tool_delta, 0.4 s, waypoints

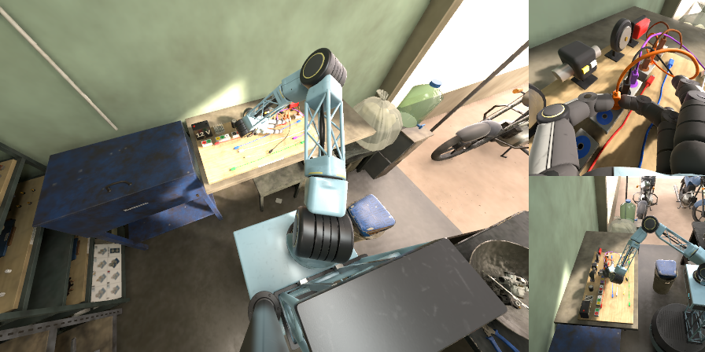R 31 798 889, 50 49 72, 84 -5 -55, 5, tips 0 -17 157, 30 94 176, 0 12 160, -30 95 176. Camera 851, 0 86 51, 100 0 0

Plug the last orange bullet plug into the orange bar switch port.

R500501501500500501510t500494500i500500500m500506500r500499500
